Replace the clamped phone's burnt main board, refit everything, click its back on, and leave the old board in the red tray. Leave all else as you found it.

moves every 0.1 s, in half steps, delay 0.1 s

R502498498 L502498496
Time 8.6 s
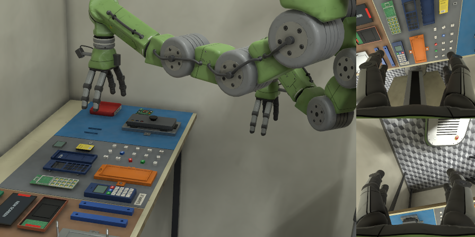C521 R578658654500600500458500409126t518426647i518574647m482574647r482426647e610623589 L453625609500600500542500591126t518574647i518426647m482426647r482574647e509578557

hold
hold
L502498498
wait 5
R496500496 L502498494
R476506492t500506500i500494500m500494500r500506500 L502498476
R454512488t500512500i500489500m500489500r500511500e496506514 L502498456
R434518485i500489500m500489500r500511500 L501500440
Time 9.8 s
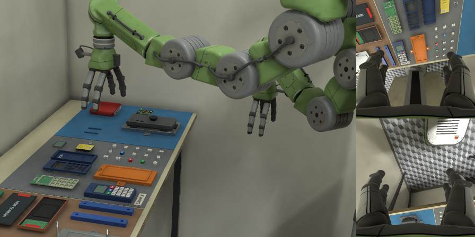C521 R575659653500600500458500409125t518429647i518570647m482570647r482430647e610623590 L453625606500600500542500591126t518574647i518426647m482426647r482574647e510579556

R422520481t500509499i500489499m500489499r500511499 L499500428
R414522477t500506500i500489500m500489500r500511500 L501500418
R410522475t500505500i500496500m500496500r500504500 L499500412e516504446
R410522469t500506500i500495500m500495500r500505500 L501500406e520490442
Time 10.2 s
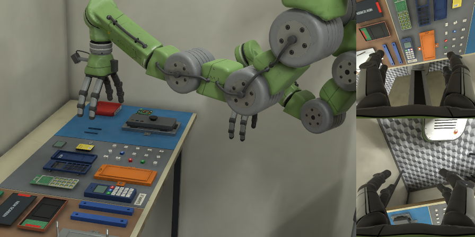C521 R558664650501600500458500409099t518441647i518556647m482556647r482444647e607626595 L453625591500600500542500591126t518574647i518426647m482426647r482574647e512584548

R414520463t500501501i500493501m500493501r500507501 L501498402e523482440
R424516457t500515501i500469498m500469498r500531498 L501498398e522486442
R434512453t500500499i500499500m500499500r500501500 L501498398e520494446
R448508446t500506500i500495500m500495500r500505500e484508506 L501500398e518500450
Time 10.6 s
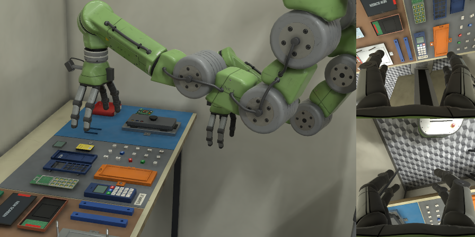C521 R540668642501600500458501409073t518451648i518540647m482540647r482460647e601630600 L453625571500600501542500591126t518574647i518426647m482426647r482574647e517583535

R460504442t500495499i500515500m500515500r500485500 L499500400
R472500442 L499500406
R480498442 L501500410
R488496444 L501500418
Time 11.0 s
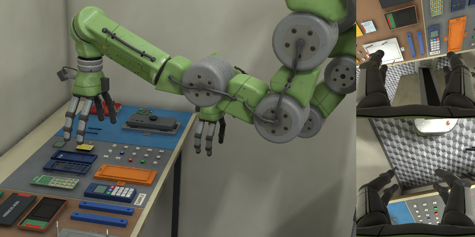C521 R532669630501600500458501409086t518448647i518550647m482550647r482450647e598631600 L452625551500600500542500591126t518574647i518426647m482426647r482574647e521583524

R494496446 L501500426
R496496454 L501498438
R498496464 L502498450
R500496480 L502500470
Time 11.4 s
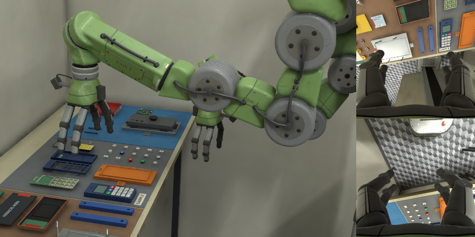C521 R530668620500600501458501409089t518447647i518552647m482552647r482448647e599632598 L452625537500600500542500591126t518574647i518426647m482426647r482574647e524583518

R502498492
hold
hold
hold
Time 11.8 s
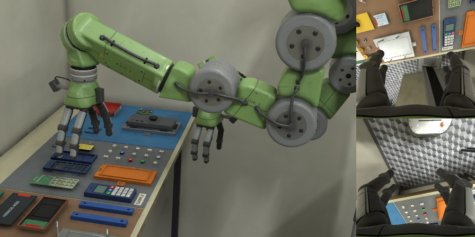C521 R530668618500600500458500409089t518447647i518552647m482552647r482448647e600632598 L452626534500600500542500591126t518574647i518426647m482426647r482574647e524583516

L504498500
hold
R504498500
hold
R502498500
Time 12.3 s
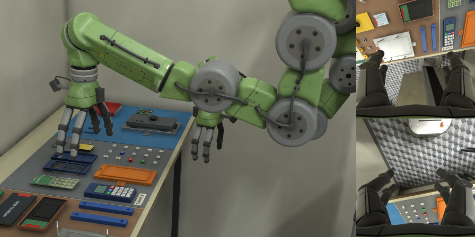C521 R530668618500600500458500409089t518447647i518552647m482552647r482448647e600631598 L452626534500600500542500591126t518574647i518426647m482426647r482574647e524583516

Re510470496
Re510472496
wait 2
B501498501
B505493503
B510486505
B516477508
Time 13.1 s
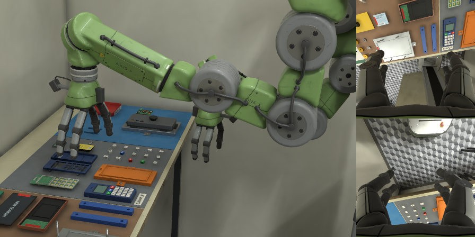C521 R530668619500600500459500409089t518447647i518552647m482552647r482448647e599631599 L452626534500600500541500591126t518574647i518426647m482426647r482574647e524583517

B521470511
B527463514
B531457516
B535452518
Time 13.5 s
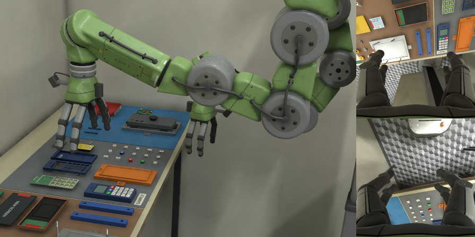C521 R525668631500600500461500408089t518447647i518552647m482552647r482448647e595631613 L450625544500600500539500592126t518574647i518426647m482426647r482574647e522583529

B537448519
B539445520
B541443521
B542442522
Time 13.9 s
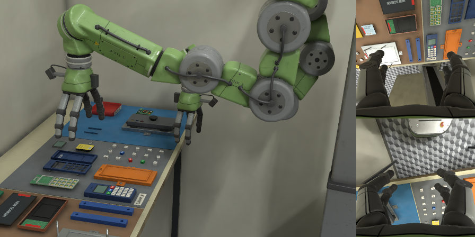C521 R515668652500600500466500406089t518447647i518552647m482552647r482448647e586631638 L444626561500600500534500594126t518574647i518426647m482426647r482574647e518583550

L502498502 B542442522
B541443522
B540445521
B538448519
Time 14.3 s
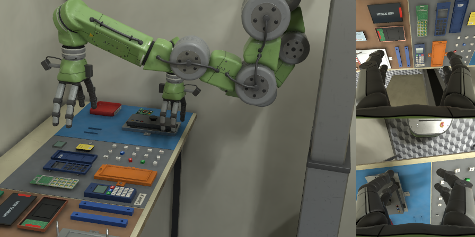C521 R502668676500600500473500404089t518447647i518552647m482552647r482448647e573631666 L437625581500600500527500596126t518574647i518426647m482426647r482574647e511583574

B534452517
B530457516
B526463514
B521471511
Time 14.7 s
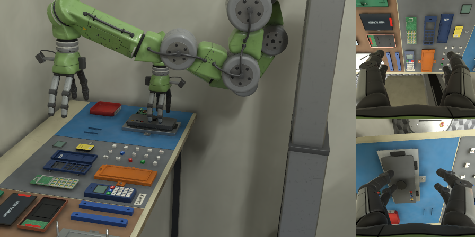C521 R490668695500600500478500403089t518447647i518552647m482552647r482448647e562631688 L430626597500600500522500597126t518574647i518426647m482426647r482574647e505583593

B516478508
B510485506
B505493503
hold
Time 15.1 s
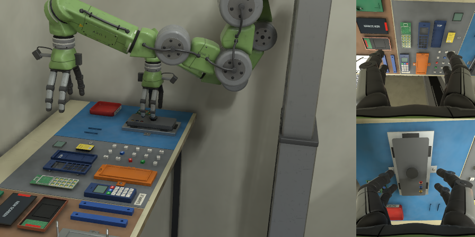C521 R483668704500600500480500402089t518447647i518552647m482552647r482448647e556631699 L427625604500600500520500598126t518574647i518426647m482426647r482574647e501583603

hold
hold
hold
hold
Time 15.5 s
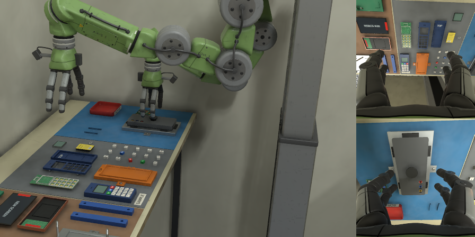C521 R484668703500600500480500402089t518447647i518552647m482552647r482448647e556631700 L427625603500600500520500598126t518574647i518426647m482426647r482574647e501583603

hold
hold
hold
hold
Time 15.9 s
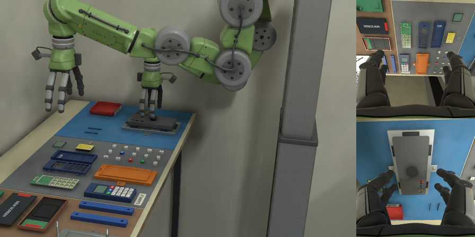C521 R483668704500600500480500402089t518447647i518552647m482552647r482448647e556631700 L426626604500600500520500598126t518574647i518426647m482426647r482574647e501583603

hold
R502508502
R502518506
R504530510
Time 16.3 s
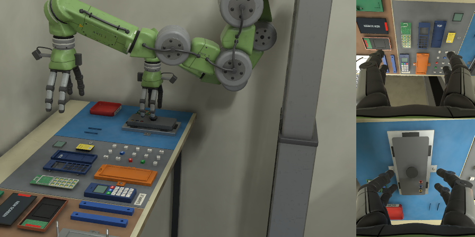C521 R483669704500600500480500402089t518447647i518552647m482552647r482448647e556632700 L427625604500600500520500598126t518574647i518426647m482426647r482574647e501583603

R506536512
R506536508
R504530504
R502522502500500502500
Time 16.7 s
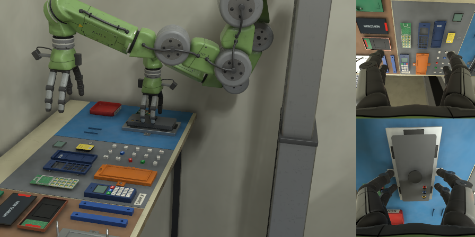C521 R484676706501600500480500402089t518447647i518552647m482552647r482448647e558634700 L426626604500600500520500598126t518574647i518426647m482426647r482574647e501583603

R502516500
hold
R502502500
hold
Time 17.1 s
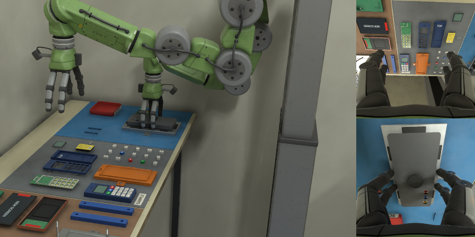C521 R484679706500600500480500402089t518447647i518552647m482552647r482448647e559635700 L427625604500600500520500598126t518574647i518426647m482426647r482574647e501583603

hold
Rt500507500i500496500m500496500r500504500
hold
hold
Rt500498500i500496500m500496500r500504500
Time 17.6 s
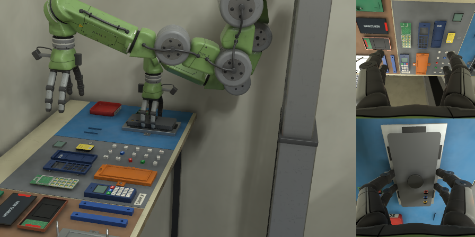C521 R484679706500600500480500402081t518452647i518549647m482549647r482451647e559635700 L427625604500600500520500598126t518574647i518426647m482426647r482574647e501583603

Rt500497500i500496500m500496500r500504500
Ri500496500m500496500r500504500
Rt500504500i500494500m500494500r500507500
Rt500515499i500480498m500480498r500521498
Rt500524497i500467494m500467494r500534494
Rt500524497i500464493m500464493r500537493
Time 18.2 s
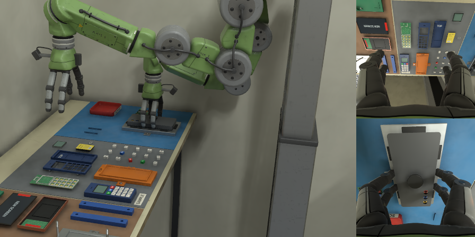C521 R484679706500600500480500402078t518452647i518546647m482546647r482452647e559635700 L427626604500600500520500598126t518574647i518426647m482426647r482574647e501583603

R502496500
R502490500
R502486500
R502480500
R502474500
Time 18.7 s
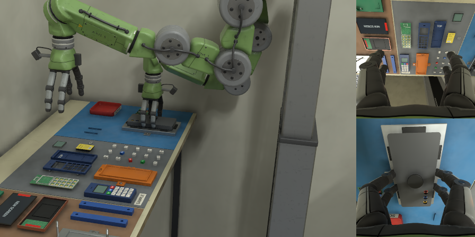C521 R484679706500600500480500402076t518454646i518545647m482545647r482454647e559635700 L426626604500600500520500598126t518574647i518426647m482426647r482574647e501583603

R506480500
R502480500
R500478500
R500482500
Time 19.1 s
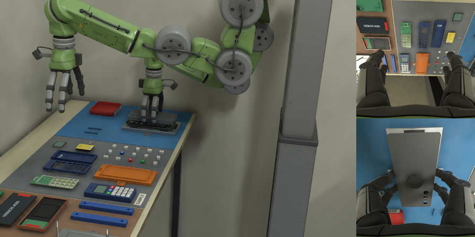C521 R484674706499600500480500402076t518454646i518545647m482545647r482454646e558634700 L427625604500600500520500598126t518574647i518426647m482426647r482574647e501583603

hold
hold
hold
hold
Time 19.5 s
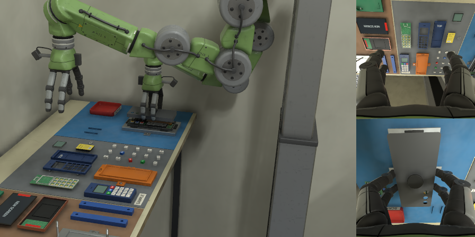C521 R484672706500600500480500402076t518454646i518545647m482545647r482454646e557633700 L426626604500600500520500598126t518574647i518426647m482426647r482574647e501583603

R496500490i500466494m500466494r500535494
R486500480t500521497i500468494m500468494r500533494
R470498464t500520498i500469495m500469495r500532495
R458498450t500519498i500470495m500470495r500531495
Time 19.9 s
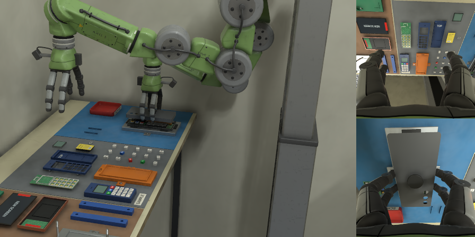C521 R482672704500600500480500402076t518454646i518545647m482545647r482453647e556633700 L427625604500600500520500598126t518574647i518426647m482426647r482574647e501583603

R445498434i500471495m500471495
R437498425r500530495
R435500423
R441506428
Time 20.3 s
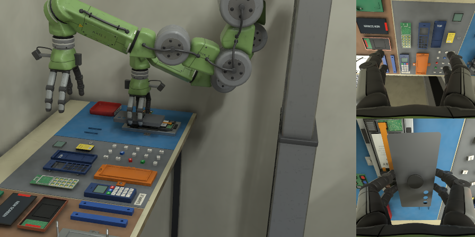C521 R471672691500600500480501402076t518453646i518545647m482545647r482453646e545632698 L427625604500600500520500598126t518574647i518426647m482426647r482574647e501583603

R456520444
R470536462
R486544482
R498542496
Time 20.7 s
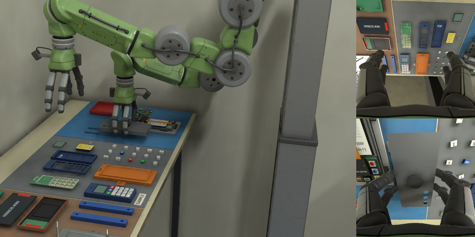C521 R461677679501600501480501402076t518453646i518545647m482545647r482453646e535631693 L426626604500600500520500598126t518574647i518426647m482426647r482574647e501583603

R504534502t500518499i500472496m500472496r500529496
R504524504
hold
R502504502
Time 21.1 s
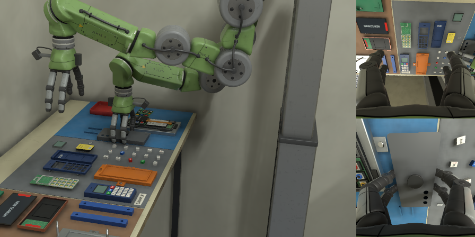C521 R460684678500600500480500402076t518453647i518545647m482545647r482453646e535632693 L427625604500600500520500598126t518574647i518426647m482426647r482574647e501583603

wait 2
Rt500509499i500486499m500486499r500515499
R502502502t500499500i500499500m500499500r500500501
Ri500501500m500501500r500499500
Rt500499500i500502500m500502500r500499500
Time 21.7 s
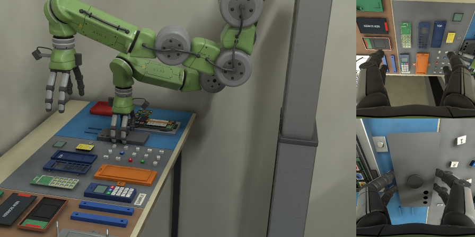C521 R460684678500600500481500402079t518452647i518546647m482547647r482452647e535632694 L427626604500600500520500598126t518574647i518426647m482426647r482574647e501583603

Rt500498500i500502500m500501500r500498500
Rt500498500i500503500m500502500r500497500
R502494502t500496500i500506500m500505500r500495500
R502486502t500498500i500506500m500505500r500494500
R502478502i500504500m500503500r500497500
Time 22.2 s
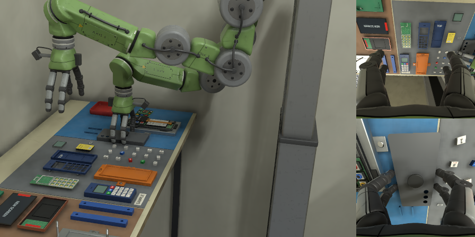C521 R460683678500600500480500402086t518448647i518551647m482550647r482449647e535632693 L427626604500600500520500598126t518574647i518426647m482426647r482574647e501583603

R504478502i500501500r500500501
R504484500i500499500r500501500
hold
hold
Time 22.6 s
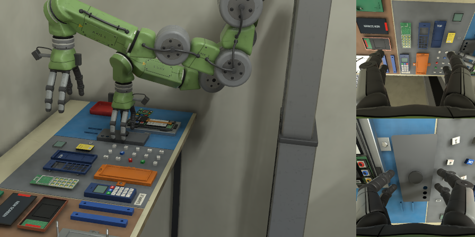C521 R460680678500600500480500402088t518448647i518553647m482552647r482447647e535631693 L427625604500600500520500598126t518574647i518426647m482426647r482574647e501583603

hold
R502484502t500505500i500494500m500494500r500505500
R502470504500504500500t500511496i500489496m500489496r500511497
R508464518500518500500t500511495i500488494m500488494r500512494
R516468534500534500500t500508494i500487488m500488488r500513489
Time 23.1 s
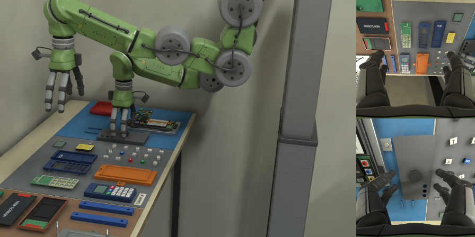C521 R460677678500600500479500402078t518453646i518547646m482547646r482452646e535631693 L426626604500600500520500598126t518574647i518426647m482426647r482574647e501583603

R522478546500550500500t500506493i500487487m500488487r500513486
R526490552500558498500t500509489i500489490m500489490r500511489
R526496554500566498500t500510491i500497495m500496495r500508494
R524498554500572500500t500508494i500498499m500497499r500502499
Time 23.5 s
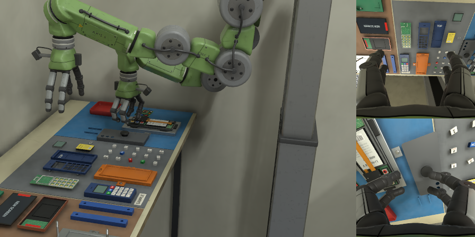C521 R464672687500600500449500414050t518464637i518530632m482531632r482469632e538632696 L427625604500600500520500598126t518574647i518426647m482426647r482574647e501583603

R524500554500576500500t500505498i500497500m500497500r500502500
R524500554500576500500t500501502i500497499m500497499r500502499
R526500554500576500500t500498503i500490497m500491497r500509497
R526502554500574500500t500499499i500499500m500499500r500501500
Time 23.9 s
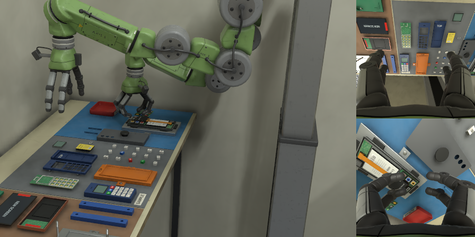C521 R469672698500600500412499452039t518472631i518527631m482528631r482473631e543633699 L427626604500600500520500598126t518574647i518426647m482426647r482574647e501583603

R524508552500568498500t500502498
R522514548500562498500
R516518532502552500500t500502499
R510520518502542500500
